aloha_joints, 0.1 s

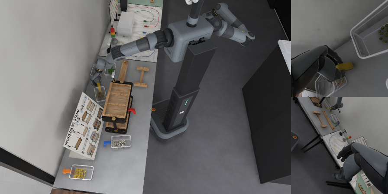R joints -51 56 50 140 104 -71 -68, 330 -398 380, 29 -11 -95, 33 94 0, 44, tips 16 16 124, 26 77 125, 6 77 124, -13 41 66. L joints 20 79 -76 75 57 -53 101, 308 659 62, -37 -13 -92, -12 -98 19, 18, tips 17 -28 124, 25 -62 125, 6 -62 124, -14 -61 121. Torso joints 859. Base. Camera -784 790 1462, 47 -28 -84, -44 -90 5
[0.349, 1.378, -1.334, 1.318, 0.997, -0.924, 1.756, 0.18, 0.017, -0.028, 0.124, 0.025, -0.062, 0.125, 0.006, -0.062, 0.124, -0.014, -0.061, 0.121, -0.882, 0.984, 0.880, 2.439, 1.822, -1.231, -1.194, 0.46, 0.016, 0.016, 0.124, 0.026, 0.077, 0.125, 0.006, 0.077, 0.124, -0.013, 0.041, 0.066, 0.859, 0.000, 0.000, 0.000]

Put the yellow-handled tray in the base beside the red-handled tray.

[0.349, 1.378, -1.333, 1.317, 1.000, -0.924, 1.753, 0.03, 0.022, -0.069, 0.104, 0.023, -0.037, 0.114, 0.006, -0.051, 0.119, -0.013, -0.054, 0.119, -0.882, 0.984, 0.880, 2.439, 1.822, -1.231, -1.194, 0.46, 0.017, 0.016, 0.124, 0.026, 0.077, 0.125, 0.006, 0.077, 0.124, -0.013, 0.040, 0.066, 0.859, 0.000, 0.000, 0.000]
